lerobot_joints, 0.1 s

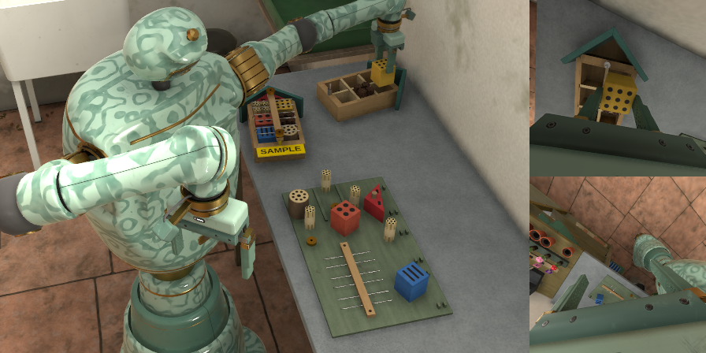R joints 148 41 -113 87 -103 135 -113, 440 -261 456, -1 0 -100, -96 -26 1, 110. L joints 138 111 -105 50 105 -123 44, 114 807 136, 0 0 -100, 89 -46 0, 51. Torso joints 348. Base. Camera 968 -748 1262, -48 57 -67, 77 64 -2
{"right_j1.pos": 148.2, "right_j2.pos": 41.5, "right_j3.pos": -112.8, "right_j4.pos": 86.5, "right_j5.pos": -103.3, "right_j6.pos": 134.8, "right_j7.pos": -113.0, "right_grip.pos": 100, "left_j1.pos": 138.1, "left_j2.pos": 111.4, "left_j3.pos": -105.2, "left_j4.pos": 50.1, "left_j5.pos": 105.5, "left_j6.pos": -122.5, "left_j7.pos": 43.7, "left_grip.pos": 46, "t1.pos": 348.1, "forward.pos": 0.0, "left.pos": 0.0, "turn_left.pos": 0.0}

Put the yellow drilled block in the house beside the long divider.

{"right_j1.pos": 148.2, "right_j2.pos": 41.5, "right_j3.pos": -112.8, "right_j4.pos": 86.5, "right_j5.pos": -103.3, "right_j6.pos": 134.8, "right_j7.pos": -113.0, "right_grip.pos": 100, "left_j1.pos": 138.4, "left_j2.pos": 111.5, "left_j3.pos": -106.4, "left_j4.pos": 49.8, "left_j5.pos": 105.2, "left_j6.pos": -121.1, "left_j7.pos": 43.4, "left_grip.pos": 41, "t1.pos": 348.2, "forward.pos": -0.1, "left.pos": 0.0, "turn_left.pos": 0.0}
